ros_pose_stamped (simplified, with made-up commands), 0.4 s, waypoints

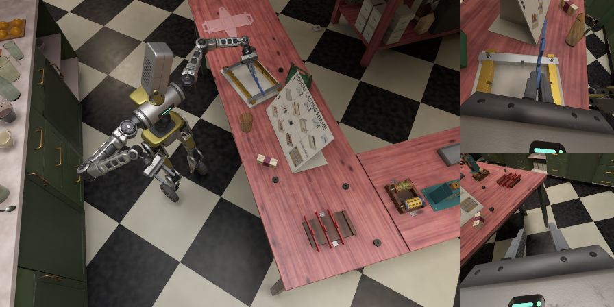R 434 -267 1216, 83 18 -53, 21 -98 0, 46. L 200 654 1085, 70 -36 -62, -46 -89 0, 6. Base. Camera 1108 -478 2547, -36 34 -87, 73 68 -3
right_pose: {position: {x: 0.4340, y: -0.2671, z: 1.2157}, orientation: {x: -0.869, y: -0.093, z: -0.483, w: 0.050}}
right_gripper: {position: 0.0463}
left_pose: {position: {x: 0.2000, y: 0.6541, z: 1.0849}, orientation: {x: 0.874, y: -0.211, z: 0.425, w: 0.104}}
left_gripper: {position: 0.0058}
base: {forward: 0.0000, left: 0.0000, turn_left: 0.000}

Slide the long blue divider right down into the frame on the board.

right_pose: {position: {x: 0.4342, y: -0.2670, z: 1.2157}, orientation: {x: -0.869, y: -0.093, z: -0.483, w: 0.049}}
left_pose: {position: {x: 0.1318, y: 0.7001, z: 1.0557}, orientation: {x: 0.889, y: -0.134, z: 0.432, w: 0.067}}
left_gripper: {position: 0.0003}
